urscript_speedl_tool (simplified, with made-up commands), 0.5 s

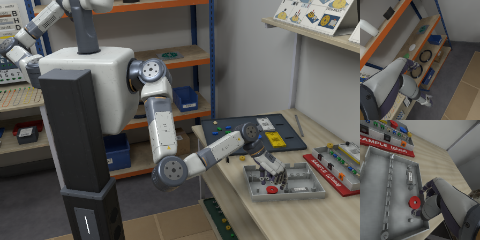R 295 765 992, 1 100 0, 87 -1 -50, 34, tips 15 13 124, 14 80 126, 7 44 65, -10 42 58, -22 40 52. L -486 350 1693, 0 100 0, -26 0 -97, 96, tips 15 12 123, 21 -106 124, 4 -106 125, -13 -107 122, -28 -104 102. Base. Camera 814, -3 44 90, 100 6 0

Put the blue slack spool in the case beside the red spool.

right: speedl(in_tool([0.164, -0.080, -0.092, 0.01, -0.01, 0.20]), a=5)
right: rq_move(163)
right: set_thumb([-0.001, 0.004, 0.000])
right: set_index([0.002, -0.003, 0.000])
right: set_middle([-0.002, -0.001, 0.008])
right: set_ring([0.000, -0.002, 0.008])
right: set_little([-0.001, 0.000, 0.003])
left: speedl(in_tool([0.000, 0.000, 0.000, 0.00, 0.00, 0.00]), a=5)
left: rq_move(0)
left: set_thumb([0.000, 0.000, 0.000])
left: set_index([0.000, 0.000, 0.000])
left: set_middle([0.000, 0.000, 0.000])
left: set_ring([0.000, 0.000, 0.000])
left: set_little([0.000, 0.000, 0.000])
set_base([0.000, 0.000, 0.000])
